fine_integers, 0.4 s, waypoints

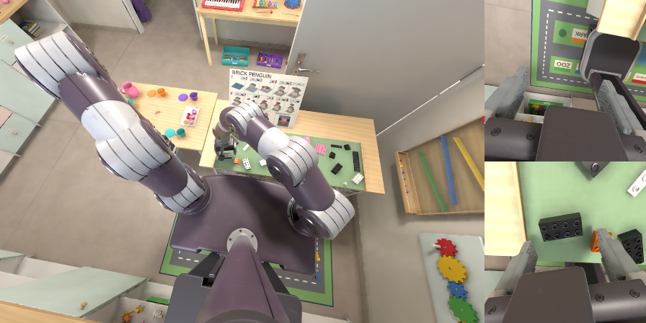R 349 158 72, 0 0 -100, 25 -97 0, 81. L 232 390 207, 0 0 -100, -1 -100 0, 94. Base. Camera -3 12 894, 36 6 -93, 16 -99 0
34934,15846,7160,31131,3952,-37,8149,23243,39013,20696,-31397,140,23,9400,0,0,0

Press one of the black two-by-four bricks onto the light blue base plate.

35082,16221,5299,31163,3835,-66,8149,23237,39012,20688,-31388,139,29,9400,6,-3,1
